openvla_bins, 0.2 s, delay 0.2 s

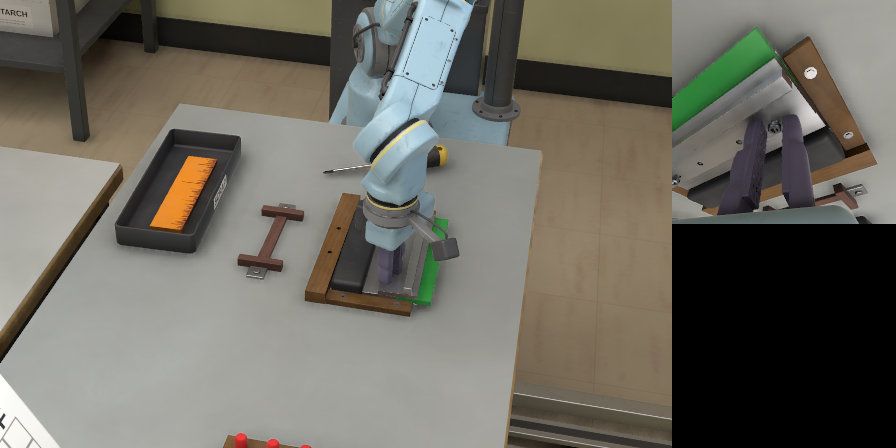R 66 61 1436, -2 82 57, -56 46 -69, 14. Camera 903, 3 -82 -57

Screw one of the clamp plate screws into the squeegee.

130 128 128 130 57 78 51
